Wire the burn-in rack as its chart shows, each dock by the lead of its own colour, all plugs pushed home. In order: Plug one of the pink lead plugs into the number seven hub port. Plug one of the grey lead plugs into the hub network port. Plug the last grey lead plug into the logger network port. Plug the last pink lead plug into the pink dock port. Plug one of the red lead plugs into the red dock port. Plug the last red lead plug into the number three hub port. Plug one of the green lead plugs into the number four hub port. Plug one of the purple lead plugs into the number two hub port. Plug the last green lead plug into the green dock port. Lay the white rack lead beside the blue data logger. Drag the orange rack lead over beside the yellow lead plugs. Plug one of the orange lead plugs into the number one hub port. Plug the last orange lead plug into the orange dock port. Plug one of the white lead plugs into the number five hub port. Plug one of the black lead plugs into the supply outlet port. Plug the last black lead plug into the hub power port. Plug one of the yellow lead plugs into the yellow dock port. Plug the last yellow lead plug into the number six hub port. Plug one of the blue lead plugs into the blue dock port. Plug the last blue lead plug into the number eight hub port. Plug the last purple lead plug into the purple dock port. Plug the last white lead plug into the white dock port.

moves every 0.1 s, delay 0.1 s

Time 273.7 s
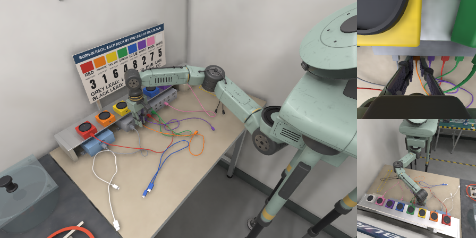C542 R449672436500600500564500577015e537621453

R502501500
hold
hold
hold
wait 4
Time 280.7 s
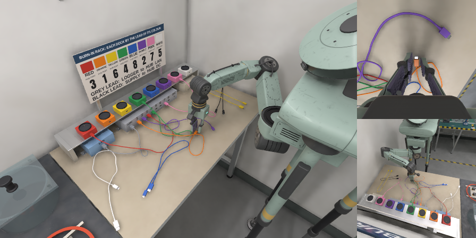C542 R520676427500600500582500443019e601617467

R500505500
hold
hold
hold
R499499498
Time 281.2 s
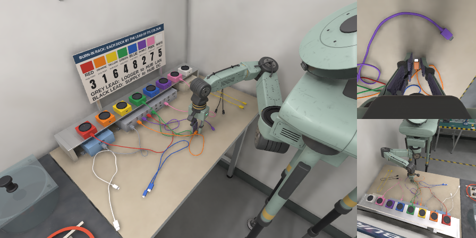C542 R520678427500600500582500443019e601618467

R499499497
R498500495
R497500494
R495500494
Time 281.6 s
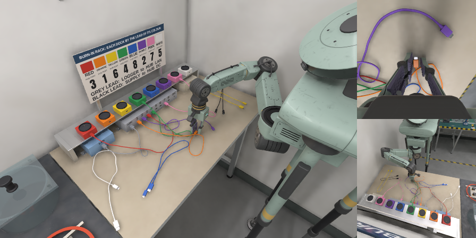C542 R520678426500600500582500443019e600618467

R494500494
R495500494
R496500494
R496500495
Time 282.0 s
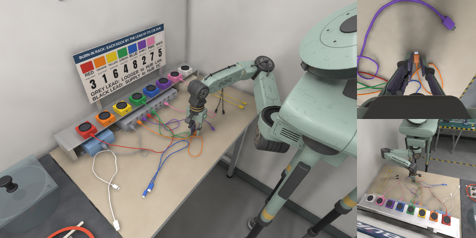C542 R518678423500600500582500443019e596617468

R497500496
R498500498
hold
hold
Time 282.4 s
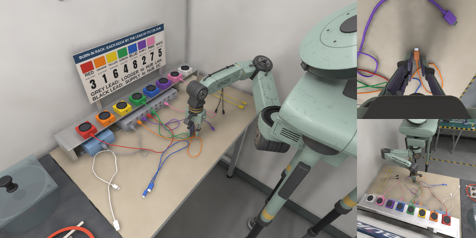C542 R516677421500600500582500443019e594616468

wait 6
R500500500500500500487
hold
hold
hold
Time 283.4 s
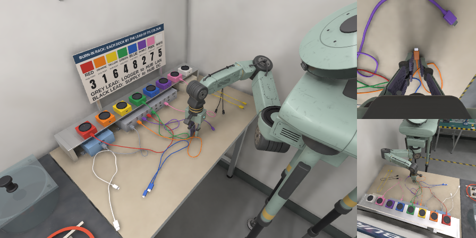C542 R516677421500600500582500443012e594617468

hold
hold
hold
hold
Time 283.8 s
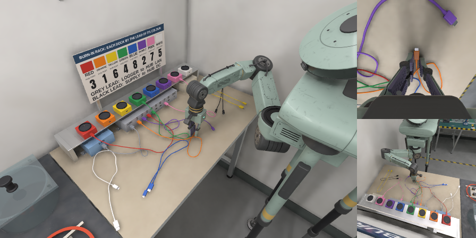C542 R516677421500600500582500443012e594617468

hold
hold
R500491501
R498482501500499500500
R491476499500494500500
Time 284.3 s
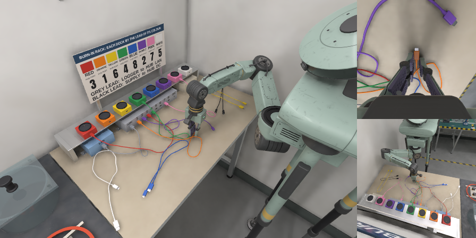C542 R516677421500600500582500443011e594616468

R483475495500489499500
R477480493500485499500
R476485492500483500500e472495497
R475487492500482501500
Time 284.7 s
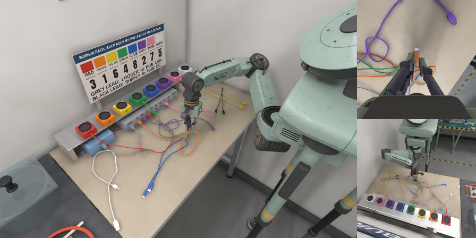C542 R510666420501600500589499455011e587613467

R473487491500482501500
R473488490500482500500
R474489491500482500500
R474489491500482501500
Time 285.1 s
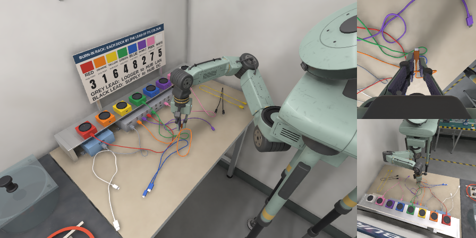C542 R501662417500600500597500477011e574613465

R473490490500483501500
R470491490500482500500
R468492492500482500500
R464495491500482501500e467500486
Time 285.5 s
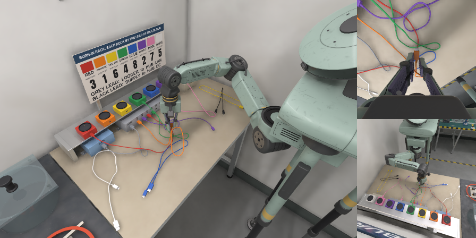C542 R488657413501600500600499506011e561613462

R463497490501482501500
R463498490501482501500
R463499490500482501500
R463500490500483501500
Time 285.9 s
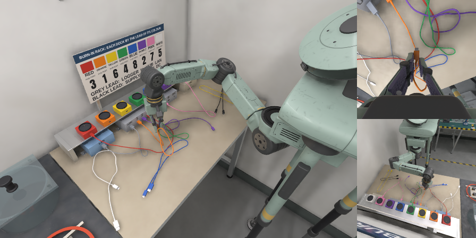C542 R472655409501600500594499533011e546614456

R462499490500482501500
R462498491500483501500e470501476
R461497492500483501500
R462497496501485501500
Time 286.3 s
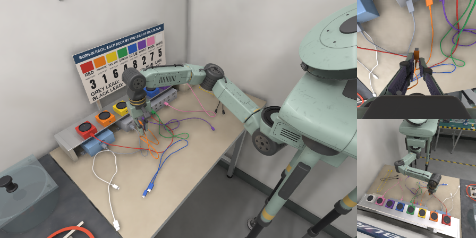C542 R456654405501600499583500556011e532616447

R463498501501487501500
R463500507500490501500
R464501512500493501500
R464501516501495501500e480500473
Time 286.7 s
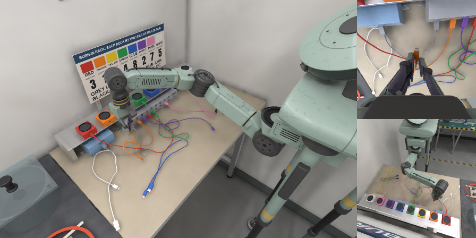C542 R440653405501600500570500571011e521618436

R467501517501496502500
R473501516
R481502513
R489501508501500501500
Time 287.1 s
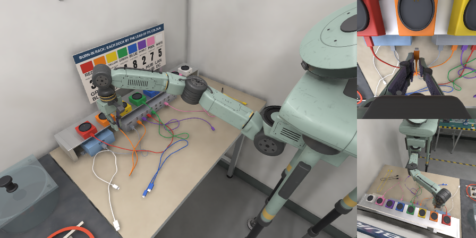C542 R427654412500600499566500575011e513618424

R495500504
R498500503
R498501503
hold
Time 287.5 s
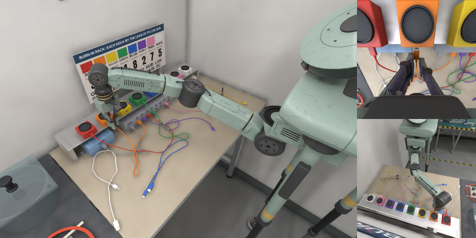C542 R424654414500600500566500575011e511618420

hold
hold
hold
hold
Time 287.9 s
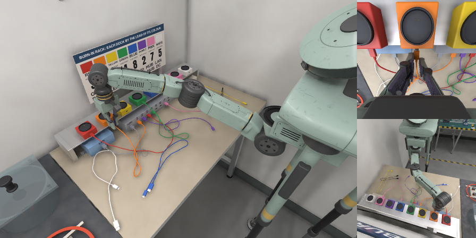C542 R424654414500600500566500575011e510619420

hold
hold
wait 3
R499500501
R498500502
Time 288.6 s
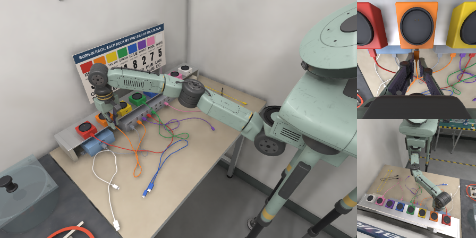C542 R424654415500600500566500575011e510619420

R498500503
R498500503
R498500502
hold
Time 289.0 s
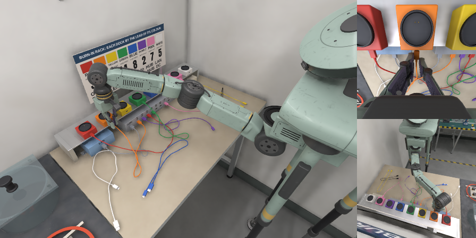C542 R423654415500600500566500575011e510619419

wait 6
R498501503
R497501503
hold
R497500503
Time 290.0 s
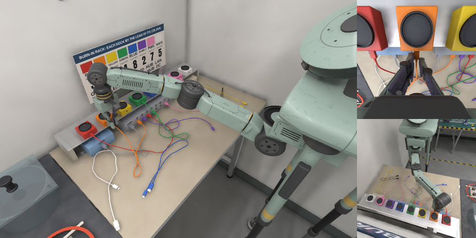C542 R423654415500600500566500575011e509619418

hold
hold
hold
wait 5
R497500504
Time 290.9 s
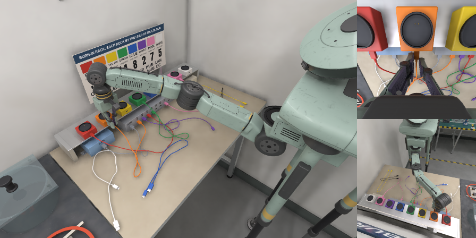C542 R423654415501600500566500575011e509619417

R496500504
R495500505
R495500505
R495500505
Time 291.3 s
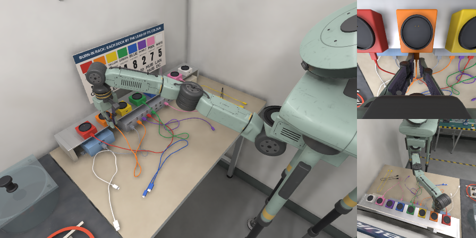C542 R422654416501600499566500576011e508619415

hold
R494500506
hold
R493500506
